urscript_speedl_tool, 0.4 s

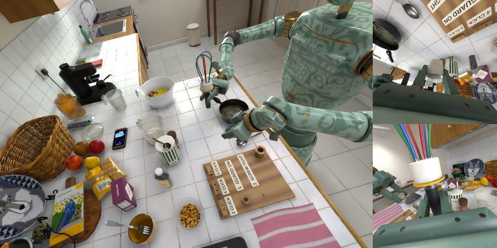R 5 487 556, -54 0 -84, -84 0 54, 23. L 76 516 389, -48 79 38, -62 -1 -78, 36. Base. Camera 736, -12 75 65, 99 16 0

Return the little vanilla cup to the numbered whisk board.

speedl(in_tool([0.000, 0.000, 0.000, 0.00, 0.00, 0.00]), a=5) # right
rq_move(255) # right
speedl(in_tool([0.000, 0.000, 0.000, 0.00, 0.00, 0.00]), a=5) # left
rq_move(181) # left
set_base([0.010, 0.128, 0.017])
